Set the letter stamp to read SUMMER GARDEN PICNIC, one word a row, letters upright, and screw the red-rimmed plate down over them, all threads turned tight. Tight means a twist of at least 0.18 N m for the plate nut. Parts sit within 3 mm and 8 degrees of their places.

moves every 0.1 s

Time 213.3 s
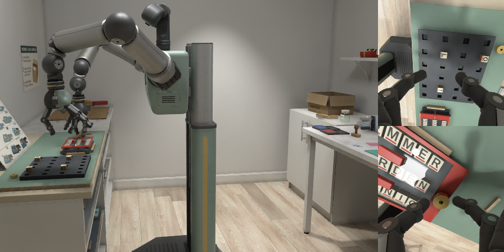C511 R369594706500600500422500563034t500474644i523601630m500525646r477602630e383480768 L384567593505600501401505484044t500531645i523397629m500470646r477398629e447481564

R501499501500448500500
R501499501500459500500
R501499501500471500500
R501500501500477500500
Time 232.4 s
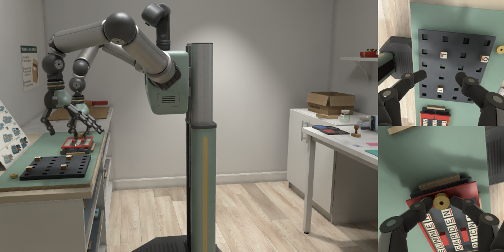C511 R369594707500600500600500493024t500479645i523603629m500521646r477603629e382482768 L384567593505600501401505484044t500531645i523397629m500470646r477398629e446481564

Rt500506500m500499500
Rt500508497i500498502m500488496r500498502
Rt500516493i500494505m500474489r500494505
Rt500523488m500464481
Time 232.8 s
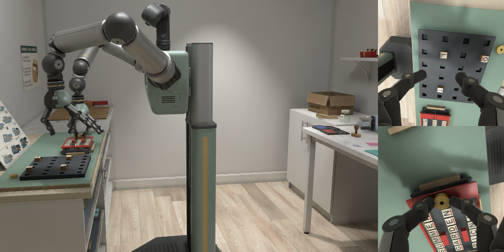C511 R368594707500600500600500493019t500482645i523600632m500519646r477600632e382482768 L384567593505600501401505484044t500531645i523397629m500470646r477398629e446481564

Ri500494505m500466482r500494505
Rt500524488i500494505m500465481r500494505
Rt500523489i500494505m500465482r500494505
Ri500493505r500493505
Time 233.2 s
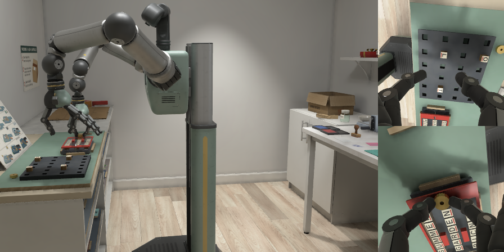C511 R369594707500600500600500493018t500483645i523593637m500518646r477593637e382482768 L384567593505600501401505484044t500531645i523397629m500470646r477398629e447481564

Ri500494504r500493504
hold
Ri500508494r500510493
Rr500513491
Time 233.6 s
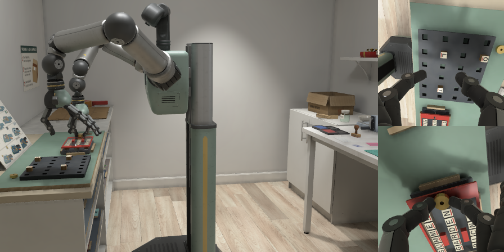C511 R369594707500600500600500493018t500483645i523592638m500518646r477593637e382482768 L384567593505600501401505484044t500531645i523397629m500470646r477398629e447481564

Ri500509493r500512491
Ri500508493
Ri500507494r500505496
hold
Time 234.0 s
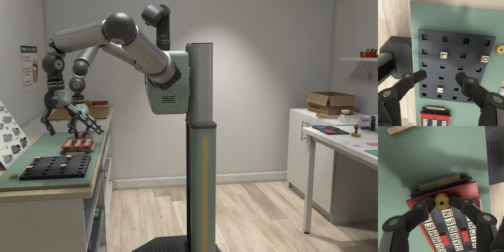C511 R369594707500600500600500493018t500483645i523602630m500518646r477601630e382482768 L384567593505600501401505484044t500531645i523397629m500470646r477398629e447481564

Rr500504496
hold
hold
hold
R501499501500516500500e499500499
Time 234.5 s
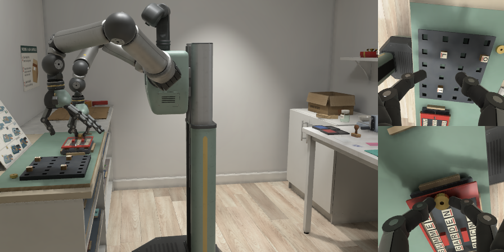C511 R369594707500600500600500493018t500483645i523604628m500518646r477604627e382482768 L384567593505600501401505484044t500531645i523397629m500470646r477398629e447481564

R501499501500532501500
R501499501500539501500
R501499500499538500500
R501499500499531500500
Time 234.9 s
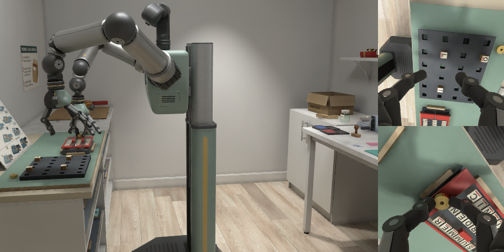C511 R369595707500600500583500444018t500483645i523604628m500518646r477604627e381484770 L384567593505600501401505484044t500531645i523397629m500470646r477398629e446481563

R501499500500523501500e499502500
R501499501500519501500
R501498501500519500500
R500499501500519500500
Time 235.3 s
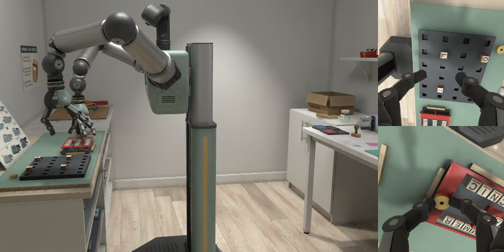C511 R369594707500600500561500421018t500483645i523604628m500518646r477604627e380486771 L384567593505600501401505484044t500531645i523397629m500470646r477398629e446481563

R500499501500518500500
R501498501500518500500
R501499501500519500500
R501499501500519500500e499502499
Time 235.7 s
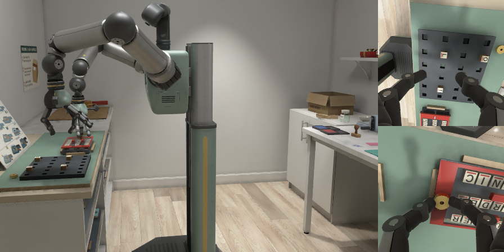C511 R369595707500600500536500407017t500483645i523604628m500518646r477604627e380488772 L384567593505600501401505484044t500531645i523397629m500470646r477398629e446481563

R501498500500519501500
R501499500500518501500
R500499501500519500500
R500499501500519500500
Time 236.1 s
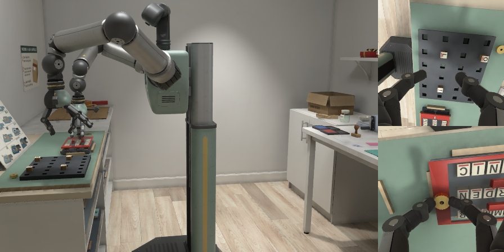C511 R369594706500600500509500400017t500483645i523604628m500518646r477604627e379489772 L384567593505600501401505484044t500531645i523397629m500470646r477398629e446481563

R501499501500519500500
R501498501500518500500e500501500
R500499501500519500500
R500499501500519501500
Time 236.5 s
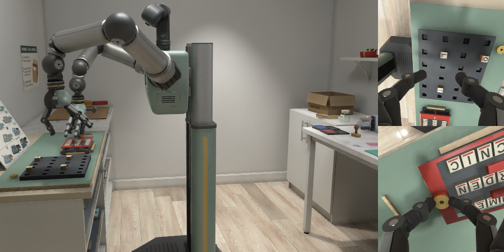C511 R369595707501600500481500402017t500483645i523604628m500518646r477604627e379490772 L384568593505600501401505484044t500531645i523397629m500470646r477398629e446481564

R501498501500518501500
R501499501500514500500
R501499501500509500500
R501499501500507500500
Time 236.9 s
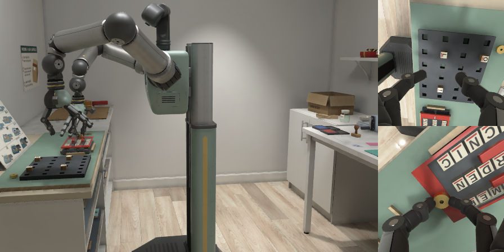C511 R369594707500600500461500408017t500483645i523604628m500518646r477604627e379491773 L384567593505600501401505484044t500531645i523397629m500470646r477398629e447481564

R501499500500506500500
R501499500500506500500
R500499501500507500500
R500499501500507500500
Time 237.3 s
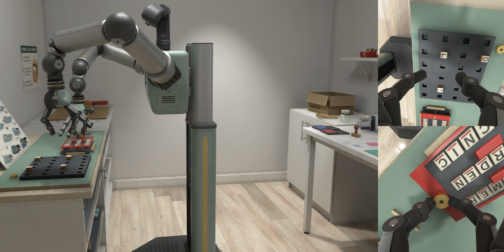C511 R369595707500600500453500412017t500483645i523604628m500518646r477604627e379492773 L384567593505600501401505484044t500531645i523397629m500470646r477398629e446481564

R501499501500507500500e500498499
R501499501500507500500
R501499501500507500500
R500499501500507500500
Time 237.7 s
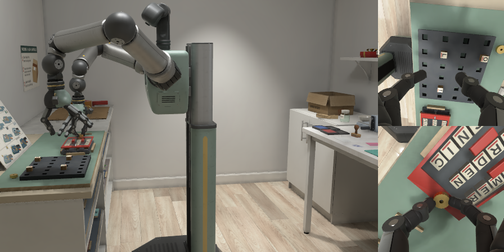C511 R369595707500600500445500417017t500483645i523604628m500518646r477604627e379491773 L384567593505600501401505484044t500531645i523397629m500470646r477398629e446481564

R501499501500498500500
hold
R501499501500498500500
hold
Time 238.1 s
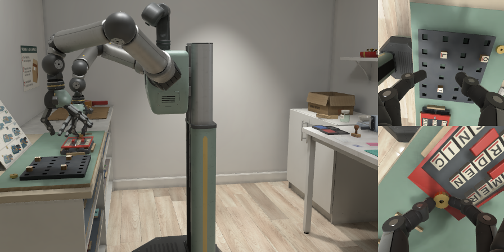C511 R369595707500600500447500415017t500483645i523604628m500518646r477604627e379491773 L384567593505600501401505484044t500531645i523397629m500470646r477398629e446481564

hold
R501499501500506500500
R501499501500511500500
R500499501500509500500
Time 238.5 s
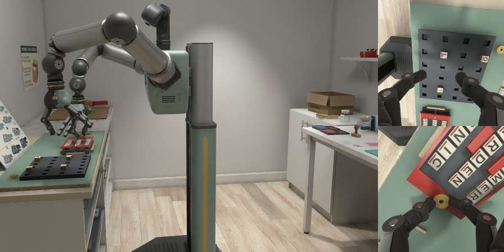C511 R369594707501600500439500420017t500483645i523604628m500518646r477604627e378492774 L384567593505600501401505484044t500531645i523397629m500470646r477398629e446481563

hold
hold
hold
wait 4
Rt500515494m500476490 L493499499500499500500t500502500m500498500
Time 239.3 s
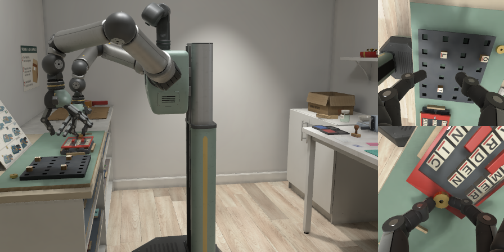C511 R369594707501600500439500421018t500483645i523604628m500518646r477604627e378492774 L384567593505600501401505483044t500531645i523397629m500470646r477398629e446481564

Rt500504499m500494499 L485499497500497500500
Rt500499500m500500501 L480499495500491500500t500502500
R501498501m500501500 L479499495499485501500
Rt500500499 L478499495499482501500
